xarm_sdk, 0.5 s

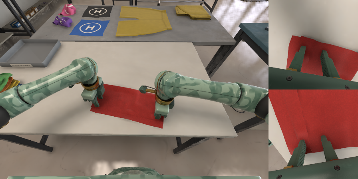R 388 -110 14, -3 1 -100, 98 -20 -3, 36. L 452 177 15, -4 1 -100, 98 -19 -4, 36. Base. Head 0 54. Camera 158 0 516, 59 0 -81, 0 -100 0
right.set_servo_cartesian([388.3, -110.1, 14.5, -178.3, -0.4, 78.6])
right.set_gripper_position(279)
left.set_servo_cartesian([452.1, 177.2, 15.0, -177.6, 0.1, 79.0])
left.set_gripper_position(279)
base.move(0.0, 0.0, 0.0)
head.move(-0.1, 54.0)

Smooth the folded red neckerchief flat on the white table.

right.set_servo_cartesian([380.0, -108.3, 12.8, -178.7, -0.4, 78.6])
right.set_gripper_position(372)
left.set_servo_cartesian([444.1, 178.8, 13.3, -178.4, 0.0, 79.0])
left.set_gripper_position(372)
base.move(-0.1, 0.0, 0.0)
